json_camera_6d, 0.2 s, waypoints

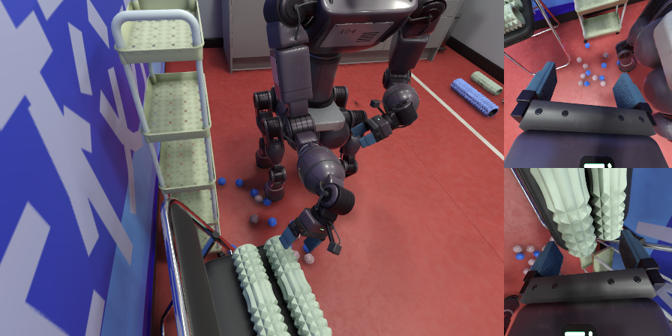R 131 213 821, -53 76 38, -76 -24 -60, 94. L 405 -117 1085, -84 46 28, 4 -47 88, 94. Camera 1349, 3 -69 -73
{"right": {"position": [0.131, 0.213, 0.821], "rotation": [0.365, 0.611, -0.703, -0.762, -0.237, -0.602], "gripper": 0.094}, "left": {"position": [0.405, -0.117, 1.085], "rotation": [-0.539, -0.753, -0.376, 0.038, -0.469, 0.883], "gripper": 0.094}}

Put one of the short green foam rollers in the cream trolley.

{"right": {"position": [0.141, 0.247, 0.805], "rotation": [0.352, 0.618, -0.703, -0.829, -0.142, -0.541], "gripper": 0.094}, "left": {"position": [0.405, -0.117, 1.086], "rotation": [-0.539, -0.753, -0.377, 0.039, -0.470, 0.882], "gripper": 0.094}}
